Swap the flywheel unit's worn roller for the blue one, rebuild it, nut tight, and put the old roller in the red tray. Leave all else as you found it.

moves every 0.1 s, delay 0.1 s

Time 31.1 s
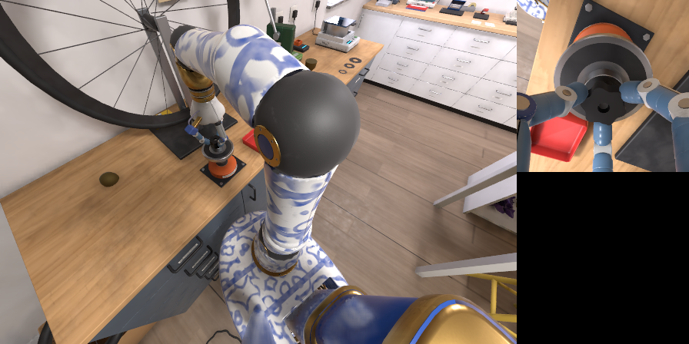C556 R468599353500600500416500555032t500477646i522512646m479512646e512529285

R499498500501439501500
R499498500501439500500
R499498500501439500500
R499498500500439500500
R499498500500440501500
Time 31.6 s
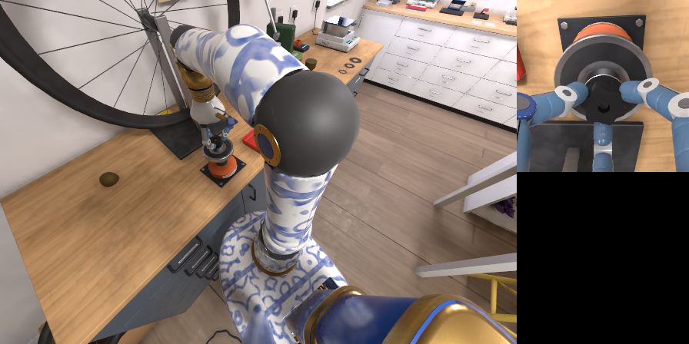C556 R468599353500600500413500450033t500477646i522512646m479512646e512529285

R499498500500440501500
R499498499501439501500
R500498499501443500500
R500498499500464500500
R500498500500486500500
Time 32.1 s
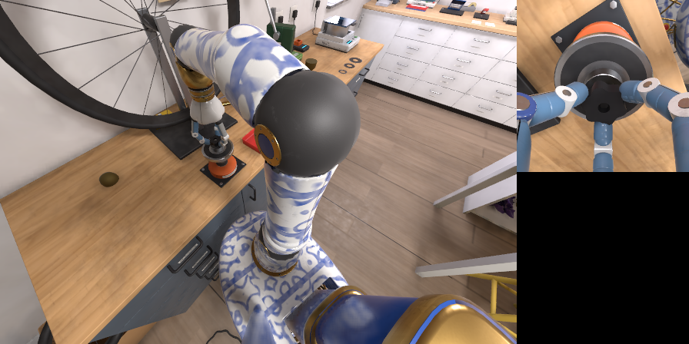C556 R468599353500600500498500400033t500477646i522512646m479512646e512529285

hold
hold
R500499499t500514494i483489491m517490491
R500499499500501500500t500505499i494496498m506496498
R500499499499505500500t500499500i500501500m499500500
R500499500499512500500t500499500i501501500m499501500
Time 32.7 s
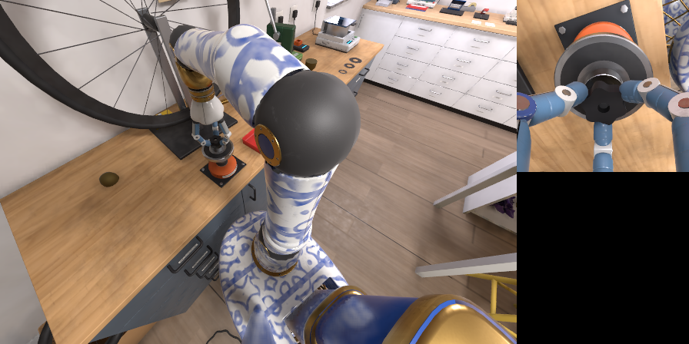C556 R468598353500600500502500400034t500476647i523512646m478513646e512529285

R500500500500531500500t500499500i501501500m498501500
R500500500500549500500t500499500i501502500m498501500
R500500500500557500500t500494500i504503500m495503500
R500500500499559500500t500492499i506504500m495503500
R500500500499559500500t500494499i504503500
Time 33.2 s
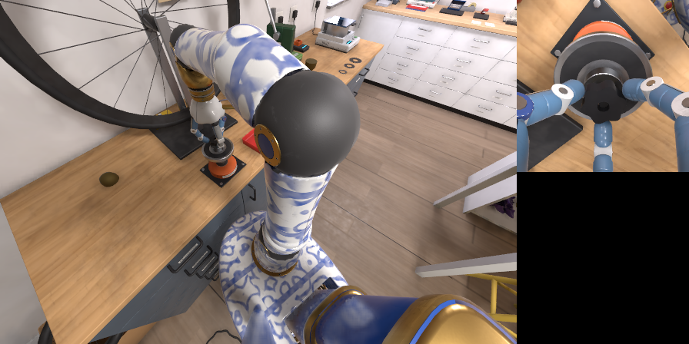C556 R468598353500600500436500423043t500471647i526515647m475515646e512529285

R500500500499559499500i502501500
R500500500499560499500m499500500
R500500500500560500500m499500500
R500499500500560500500
R500499500499560500500
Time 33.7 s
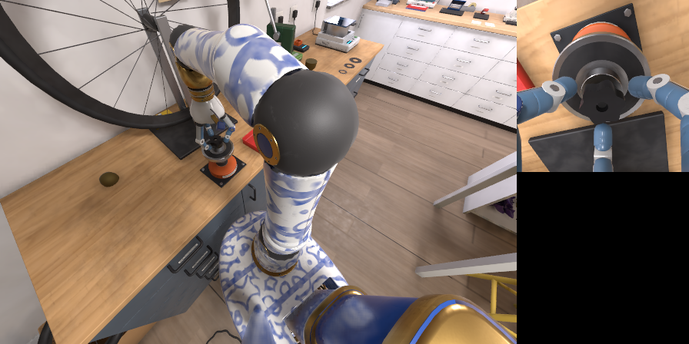C556 R468598353500600500402500520051t500466646i529516647m471517647e512529285

R500500500499559500500
R501500500500559499500
R501500500500560499500
R500500500500560500500
R500500500499559500500
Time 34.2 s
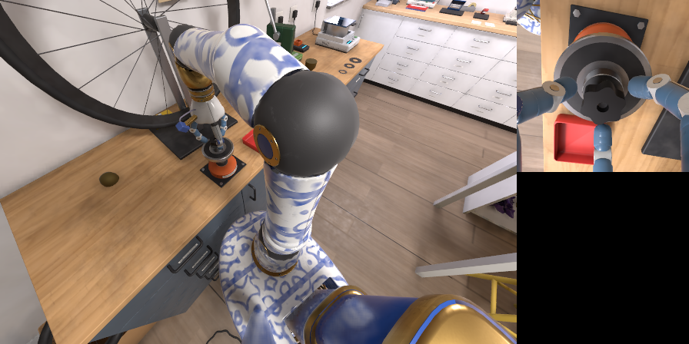C556 R468598353501600500471500596051t500466646i529516647m471517647e512529285

R500499500499560500500
R500500500500560500500
R500500500500560500500
R500500500500560500500
R500500500500560500500
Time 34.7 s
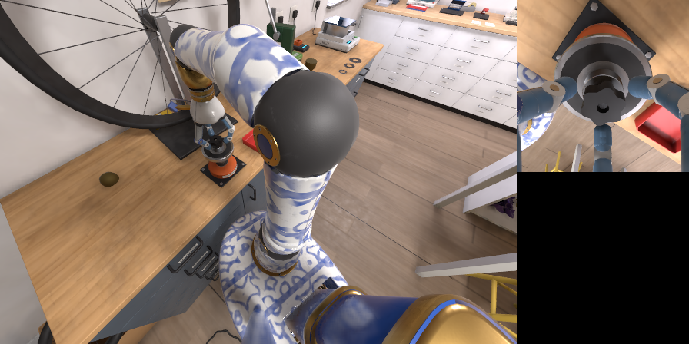C556 R468598353500600500570500572051t500466646i529516647m471517647e512529285

R500499500500559499500
R500499500499559499500
R500500500499559500500
R500500500500556500500
R500500500500536500500
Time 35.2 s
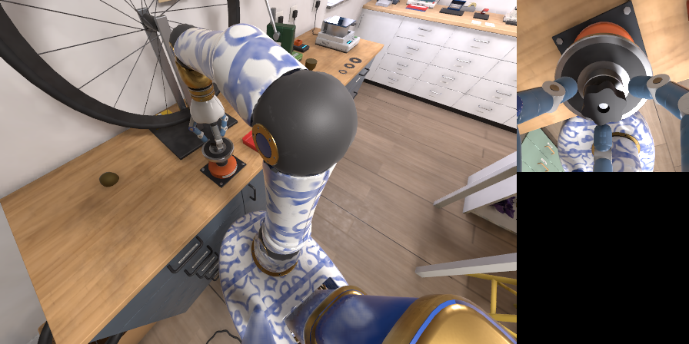C556 R468598353500600500596500473051t500466646i529516647m471517647e512529285

R500500500
R500500500500502500500
hold
hold
Rt500502500i497499500m502499500
Rt500504500i495498500m504498500
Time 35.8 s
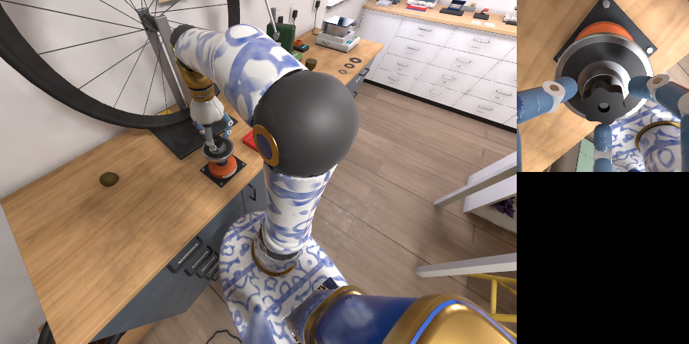C556 R468598353500600500588500453051t500466646i529516647m471517647e512529285

hold
Rt500504501i496498500m504498500
Rt500504501i496497500m504498500
Rt500504500i496497500m504498500
Rt500506500i496497500m504497500
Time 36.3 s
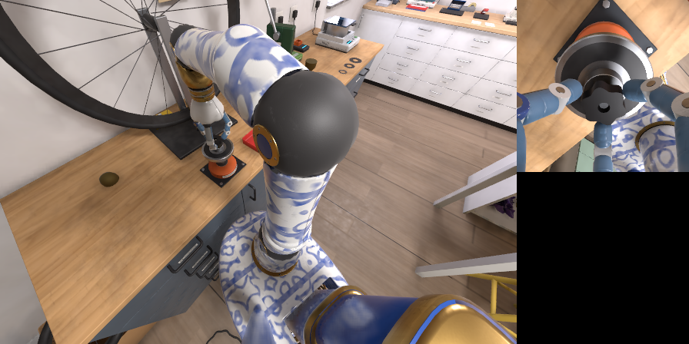C556 R468598353500600500588500453039t500472647i523514647m476514647e511529285

Rt500506500i500500499m504497500
Rt500501499i498499499m502499499
Rt500507496i488493495m511494495
Rt500513494i480489491m518490491
Ri481489491
R500499500500496500500t500513495
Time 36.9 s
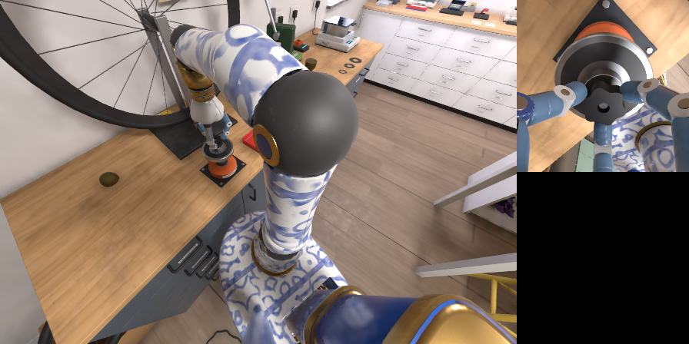C556 R468599353500600500588500453033t500476646i522513646m479512646e511529285

R500499500500477500500
R500499500501455500500
R500499500501444500500t500514494i481489491m519490491
R500499500500441500500t500515493i479487489m521489489
R500499500500441501500t500517492i477486487m523488487
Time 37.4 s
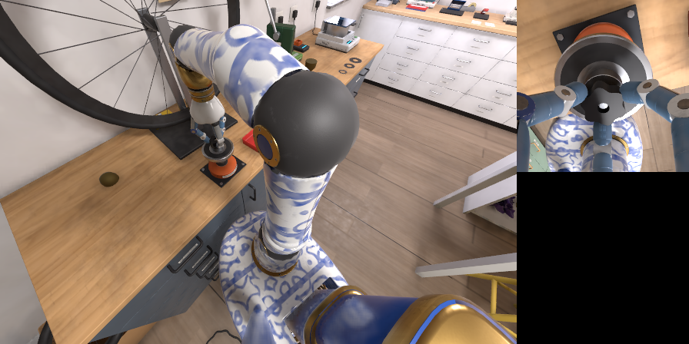C556 R468599353501600500597499525033t500476646i521513646m478512646e511529285

R500499500500441501500t500518491i476485486m525488486
R500499500500441501500t500518492
R500499500500441500500
R500499500501441500500
R500499500501441501500
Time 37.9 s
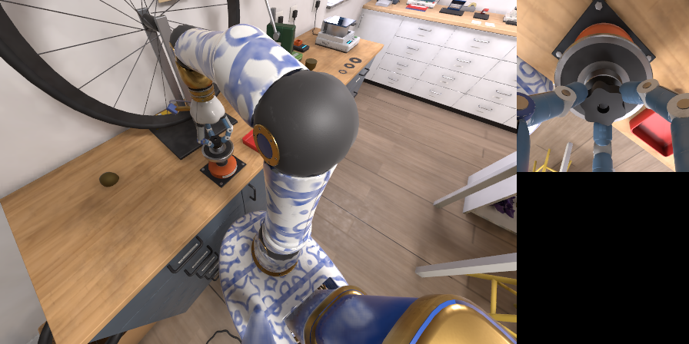C556 R468599353500600500526500597033t500476646i521513646m479512646e512529285

R500499501500441501500
R500499501500441500500
R499499500500441500500
R499499500500441500500
R499499500500441501500
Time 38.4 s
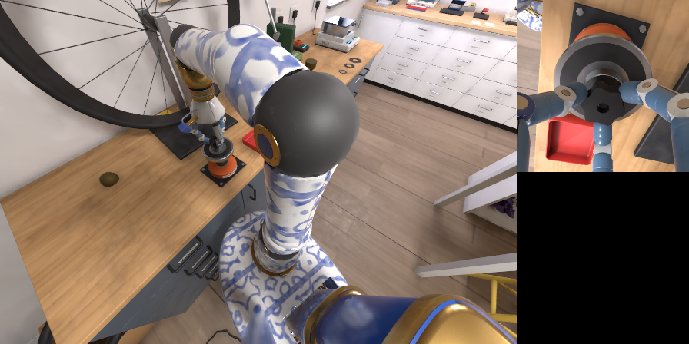C556 R468598353500600500429500570033t500476646i521512646m479512646e511529285

R499499500501441501500
R499499500501441501500
R499499500500441500500
R499499500500441500500
R499499500501441500500
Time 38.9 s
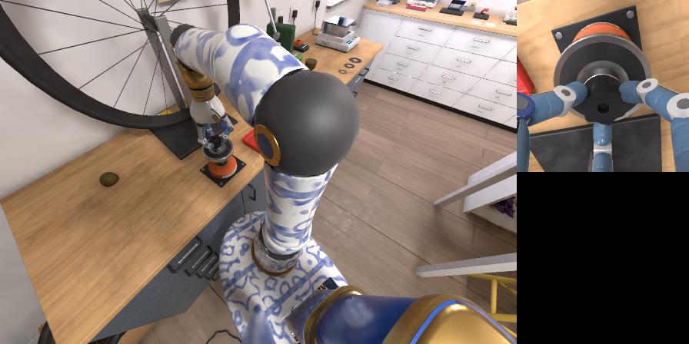C556 R468598353500600500404500472032t500476646i521512646m479512646e512529285

R499499500501441501500
R499499500500441501500
R500499500500441500500
R500499500500441500500
R500498499501441500500
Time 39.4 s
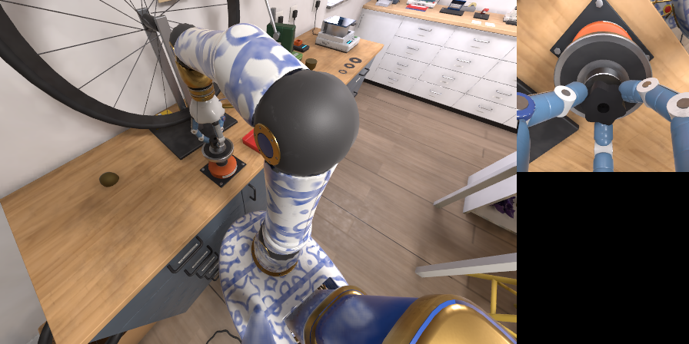C556 R468598353500600500477500403032t500476646i522512646m479513646e512529285

R500498500501445501500
R500496500500465501500
R500495500500486500500
hold
hold
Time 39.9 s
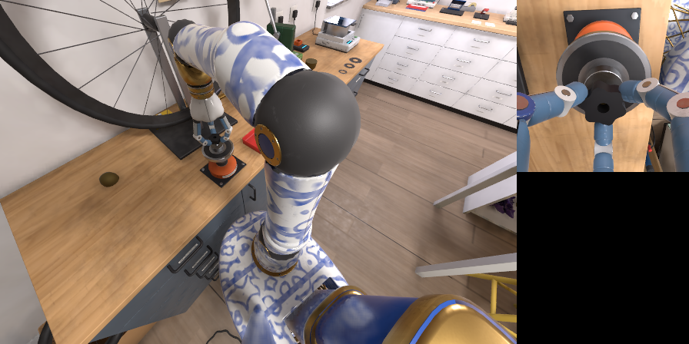C556 R468596353500600500530500405032t500476646i522512646m479513646e512529285

hold
R500494500
R500487500500502500500
R497480498500513500500i475487487m523487488
R492477494499524500500
R482481485499532500500
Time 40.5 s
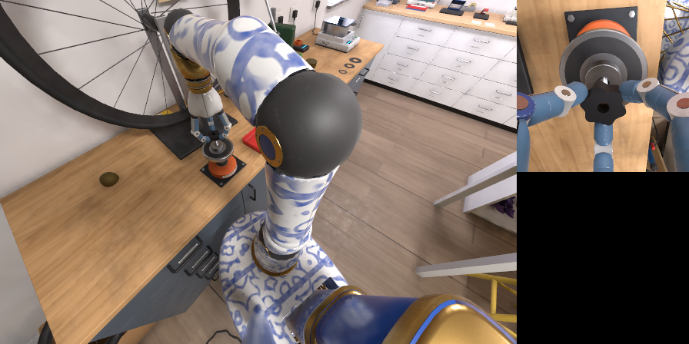C556 R467591352500600500518500402032t500476646i522512646m479512646e512529284

R471487477499536500500
R464494471499536499500
R462497468499537499500
R461500467500537500500
R460502466500537500500
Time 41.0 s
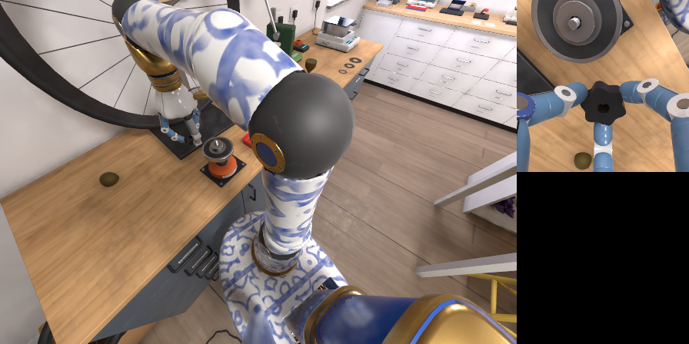C556 R450586339501600500455500411033t500476646i521512646m479512646e509529284

R459505466499536500500
R458508466499535500500
R459512466499534501500
R460516467499532501500
R462521468499531500500
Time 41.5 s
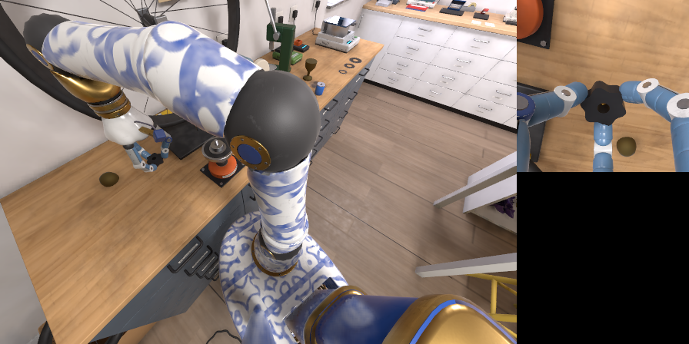C556 R429590322501600500411501454032t500476646i521512646m479512646e501530288

R465527470500529500500
R472536476500525501500
R479545482500522501500
R487550490499518501500
R494553495499514501500
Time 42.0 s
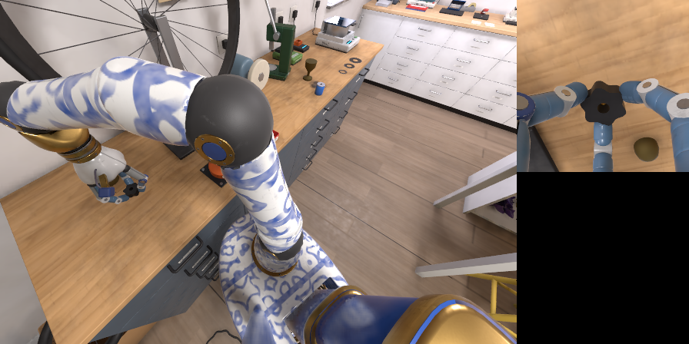C556 R413608310501600500400501498033t500476646i521512646m479512646e490533291

R499551499500510501500
R501547501500508500500
R501535501500506500500
R501523501500504501500
R502513500
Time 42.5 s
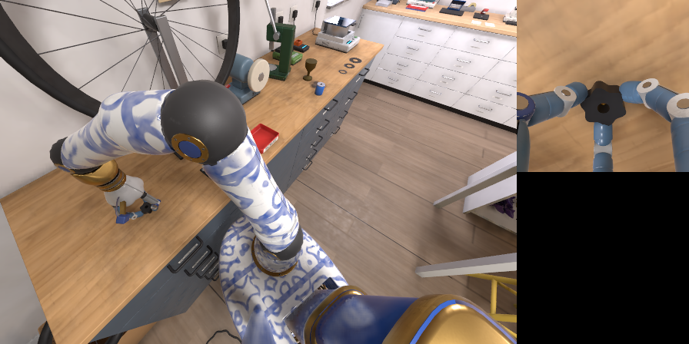C556 R412631309501600499401501513033t500476646i521512646m479512646e485535294

R501508500t500515493i478488488m521490489
Rt500512495i482490491m517492492
hold
R500500501t500513495i481489491m518491492
Ri482490491m517492492
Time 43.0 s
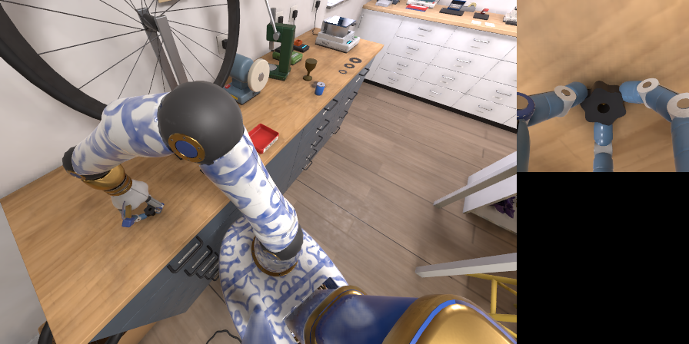C556 R412634309500600499401500514033t500476646i522512646m479513646e484536294

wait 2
Rt500506498i490495496m509496497
R500499500t500499500i499500500m500499500
Ri501500500m499500500
Rt500499500i501501500m499501500
R500499500t500498500i501501500m499501500
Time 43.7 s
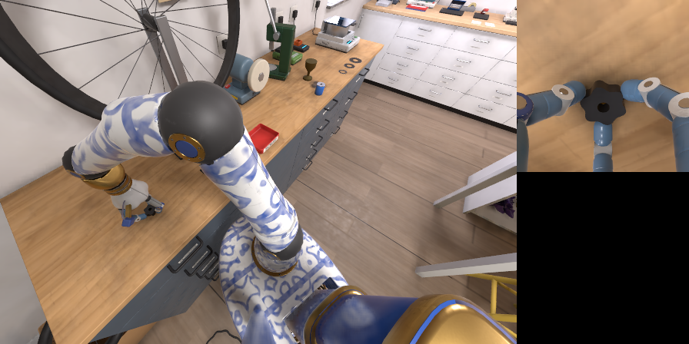C556 R412633309500600499401500514037t500474646i524513647m477513646e484536294

R500497500t500497500i502501500m498501500
R500489500500501500500t500492500i506504500m493504500
R500480500500502500500m494503500
R500466500500503500500
R500455501500504500500m498501500
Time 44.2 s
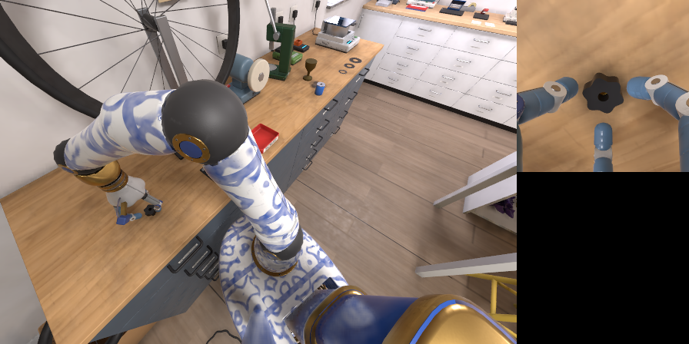C556 R412625309500600500401500517051t500466646i529517647m471517647e487534293

R503448502500505499500
R506447505500507499500m499500500
R512449511500510499500
R520453517500513500500
R528461524500516500500
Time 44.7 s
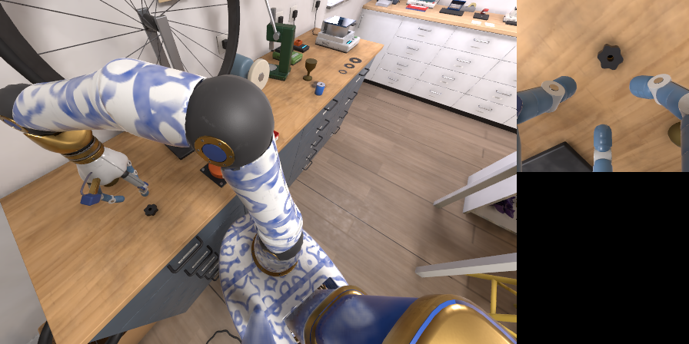C556 R417599313499600500405499531053t500466646i530517647m470517647e495531289

R534469528500518499500
R538477533500520499500
R540482534500520499500
R542487535500520499500
R542491535500519499500
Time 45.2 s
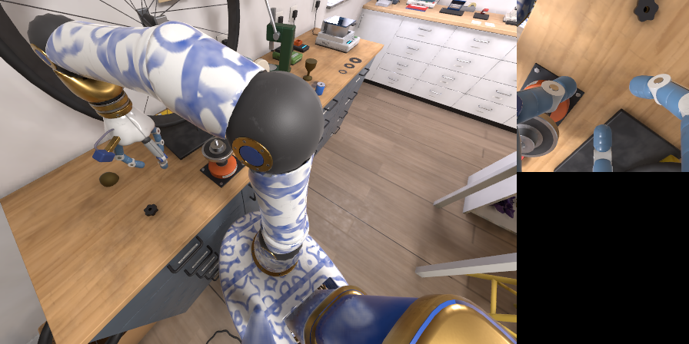C556 R437587329499600500421499562053t500466646i530517647m470517647e506529286

R542495535500518499500
R543497536500518499500
R543501536500517499500
R542504535500517499500
R536513530501515499500
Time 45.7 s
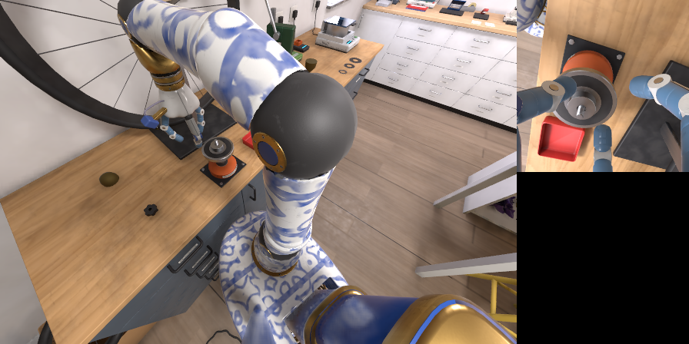C556 R460586347499600499444500583053t500466646i530517647m470517647e511529284

R529522524501514499500
R517530513500512499500
R507533505500509500500
R501530500501506500500
R500523499501504500500
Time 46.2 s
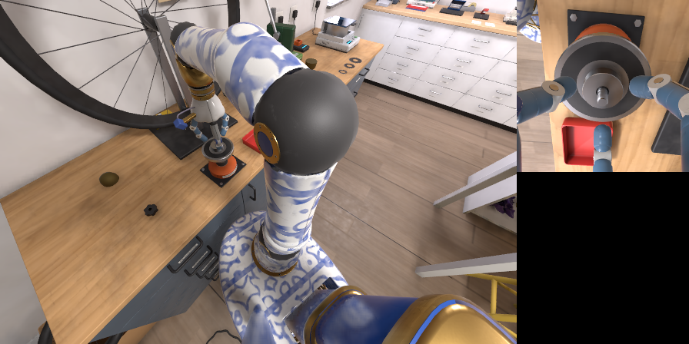C556 R468601353500600499461501592053t500466646i530517647m470517647e512529286

R500512499
hold
hold
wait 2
Rt500505500i495497499m504498500
hold
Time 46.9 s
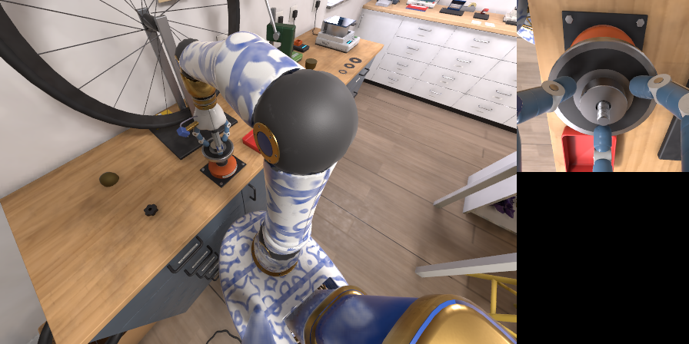C556 R468604353500600500463500593053t500466646i530517647m470517647e512529286

Ri495497500m504498500
Rt500504500i496498500m504498500
Rt500504500i496498500m504498500
Rt500504500i496497500m504498500
Rt500500501i499499500m501500500
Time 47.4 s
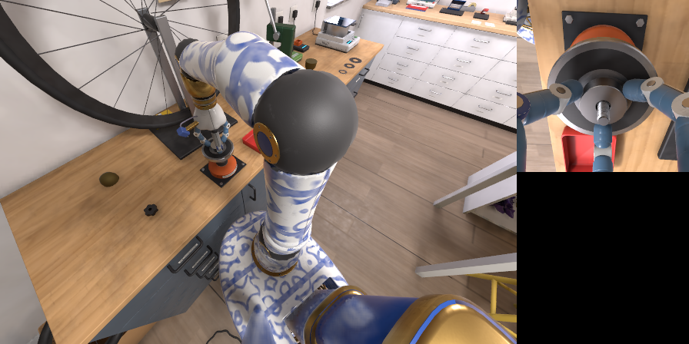C556 R468604353500600500463500593039t500473647i524514647m476514647e512529286

Rt500512495i484491493m515491493
Rt500524488i470483481m529483482
Rt500532482i462478471m538478472
R500497500
R500491500
R500483501i464479473
